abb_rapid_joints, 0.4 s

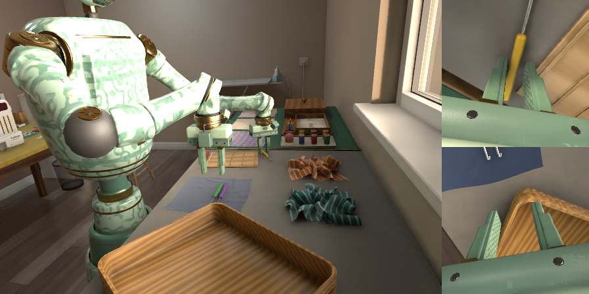R joints 64 31 -71 105 107 -122 20, 433 -126 150, 0 0 -100, 100 -1 0, 39. L joints 36 32 -24 71 75 -112 -16, 499 369 21, -1 0 -100, -88 -47 1, 20. Torso joints 369. Base. Camera 670 -792 454, -28 90 -33, 96 27 -8
T_ROB_R: MoveAbsJ [64.0,31.2,-70.5,105.1,106.8,-122.2,20.4], vmax, fine, tool0;
T_ROB_R: g_MoveTo 39.0;
T_ROB_L: MoveAbsJ [35.6,32.1,-24.4,71.4,75.0,-111.6,-16.4], vmax, fine, tool0;
T_ROB_L: g_MoveTo 20.3;
Set_torso [368.6];
Set_base [0.0,0.0,0.0];

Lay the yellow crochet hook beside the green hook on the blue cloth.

T_ROB_L: MoveAbsJ [35.6,31.9,-24.6,70.6,74.4,-110.7,-17.0], vmax, fine, tool0;
Set_base [0.1,-0.1,0.0];
